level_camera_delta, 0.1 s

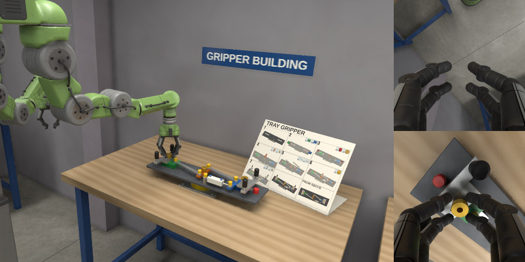R -107 577 1372, 0 100 0, 98 0 22, 18, tips 19 -17 147, 18 17 147, -18 17 147, -18 -17 147. L -733 523 1561, 0 100 0, -92 0 -39, 23, tips 19 19 146, 18 -19 146, -18 -19 146, -18 18 146. Base. Camera 1534, 1 32 95, 100 -4 0

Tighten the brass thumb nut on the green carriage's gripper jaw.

R500500500500500500491t500505500i500495500m500494500r500505500 L500500500500500500499t500500500i500499500m500500500r500500500 B500500500
